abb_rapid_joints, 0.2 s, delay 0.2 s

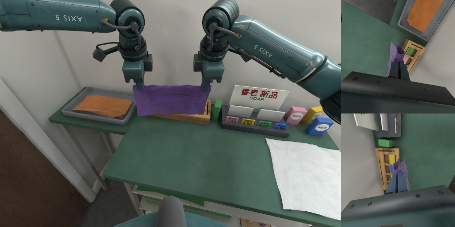R joints 86 25 -68 88 -108 104 147, 545 -108 205, 24 -2 -97, -97 -1 -24, 3. L joints 119 22 -116 86 -74 72 148, 545 97 204, 24 1 -97, 97 -1 24, 3. Torso joints 344. Base. Head 0 42. Camera 114 2 479, 74 0 -67, 0 -100 0
T_ROB_R: MoveAbsJ [86.0,24.9,-68.1,87.6,-108.1,103.7,147.1], vmax, fine, tool0;
T_ROB_R: g_MoveTo 2.5;
T_ROB_L: MoveAbsJ [118.9,21.9,-115.7,86.0,-74.0,72.3,147.9], vmax, fine, tool0;
T_ROB_L: g_MoveTo 2.7;
Set_torso [344.0];
Set_base [0.0,0.0,0.0];
Set_head [0.1,42.0];

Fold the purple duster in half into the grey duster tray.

T_ROB_R: MoveAbsJ [86.0,24.8,-68.1,87.4,-108.2,103.6,147.0], vmax, fine, tool0;
T_ROB_R: g_MoveTo 1.9;
T_ROB_L: MoveAbsJ [118.9,21.8,-115.8,85.9,-74.1,72.3,147.8], vmax, fine, tool0;
T_ROB_L: g_MoveTo 4.5;
Set_base [4.1,3.6,0.5];
